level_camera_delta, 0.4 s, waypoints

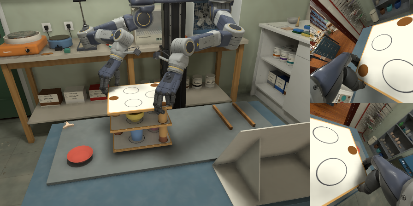R -203 459 955, -1 100 1, -60 0 -80, 46, tips 4 16 123, 21 83 125, 6 70 124, -10 43 56, -22 42 51. L 21 459 795, 2 100 0, 57 -1 82, 46, tips 5 -16 123, 20 -82 125, 6 -71 124, -10 -43 56, -22 -41 51. Base. Camera 649, -2 48 88, 100 3 0

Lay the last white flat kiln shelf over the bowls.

R508506496499497500484t512515499i502489499m500500500r500500500l501499501 L488504508500501502485t510486500i503510499m500500500r499500500l501501501 B500500500
